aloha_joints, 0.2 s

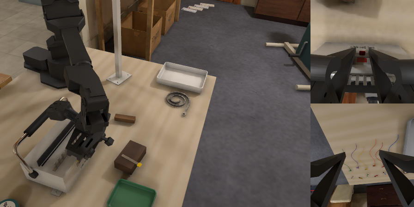R joints 1 -4 99 -2 86 4, 396 -471 201, -1 -4 -100, 4 100 -4, 66. L joints 40 36 69 9 83 -137, 412 135 55, -21 -2 -98, 9 -100 0, 25. Camera 735 -211 631, -28 71 -65, 91 42 6
[0.697, 0.636, 1.206, 0.151, 1.453, -2.384, 0.38, 0.021, -0.064, 1.724, -0.041, 1.496, 0.066, 1.00]

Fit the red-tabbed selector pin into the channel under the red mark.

[0.691, 0.639, 1.158, 0.150, 1.490, -2.385, 0.38, 0.021, -0.064, 1.724, -0.041, 1.496, 0.066, 1.00]
